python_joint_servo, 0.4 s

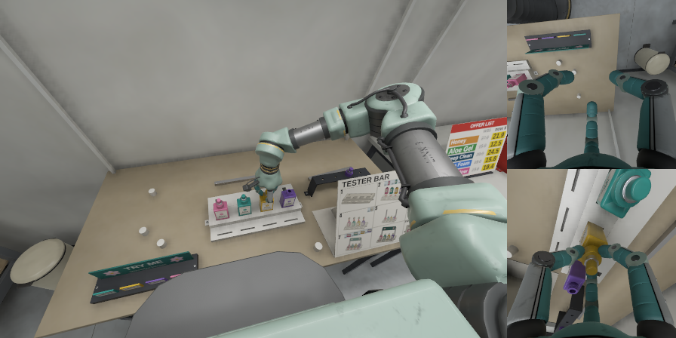R joints 95 29 -121 104 -113 72 -120, 470 -145 950, 0 0 -100, 100 -9 0, 23, tips 0 -20 146, 17 10 147, -17 10 146. L joints 123 83 -96 114 -135 148 89, 335 461 1223, -1 0 -100, -42 91 0, 58, tips 0 37 147, 32 -18 146, -33 -18 147. Torso joints 485. Base. Head -12 48. Camera 103 -14 1520, 66 -14 -74, -21 -98 0
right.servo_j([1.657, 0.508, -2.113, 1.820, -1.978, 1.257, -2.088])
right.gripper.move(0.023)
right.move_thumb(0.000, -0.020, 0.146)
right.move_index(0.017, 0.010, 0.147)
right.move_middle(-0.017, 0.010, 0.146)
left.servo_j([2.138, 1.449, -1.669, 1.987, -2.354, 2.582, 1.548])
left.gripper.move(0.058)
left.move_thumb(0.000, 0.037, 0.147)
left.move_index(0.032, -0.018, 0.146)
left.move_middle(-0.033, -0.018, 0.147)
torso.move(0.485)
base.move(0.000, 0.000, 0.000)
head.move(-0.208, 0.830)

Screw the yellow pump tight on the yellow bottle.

right.servo_j([1.586, 0.538, -2.008, 1.814, -2.054, 1.364, -1.309])
right.gripper.move(0.008)
right.move_thumb(0.000, 0.000, 0.136)
right.move_index(-0.008, -0.005, 0.130)
right.move_middle(0.006, -0.004, 0.131)
left.move_thumb(0.000, 0.037, 0.146)
left.move_index(0.033, -0.017, 0.147)
left.move_middle(-0.033, -0.018, 0.146)
